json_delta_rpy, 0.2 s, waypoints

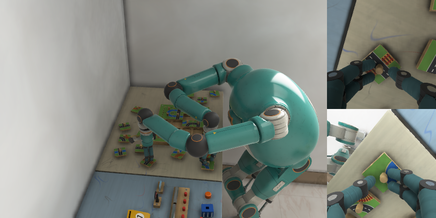R 307 94 32, -1 -1 -100, 90 43 -1, 18, tips 0 -18 145, 12 17 146, -12 17 147. L 581 3 32, 0 0 -100, 0 -100 0, 20, tips 0 19 145, 12 -18 146, -12 -18 146. Base. Camera 755 1311 1199, -16 -81 -56, -98 21 -2

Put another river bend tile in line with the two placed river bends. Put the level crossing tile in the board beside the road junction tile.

{"right": {"position": {"x": 0.0, "y": 0.0, "z": -7.0}, "grip": 0.07, "thumb": {"thumb_x": 0.0, "thumb_y": 5.0, "thumb_z": 0.0}, "index": {"index_x": 0.0, "index_y": -4.0, "index_z": 0.0}, "middle": {"middle_x": 0.0, "middle_y": -5.0, "middle_z": 0.0}}, "left": {"position": {"x": 0.0, "y": 0.0, "z": -6.0}, "rotation": {"roll": 0.0, "pitch": -0.1, "yaw": 0.0}, "grip": 0.10, "thumb": {"thumb_x": 0.0, "thumb_y": -4.0, "thumb_z": 0.0}, "index": {"index_x": 0.0, "index_y": 4.0, "index_z": 0.0}, "middle": {"middle_x": 0.0, "middle_y": 4.0, "middle_z": 0.0}}}
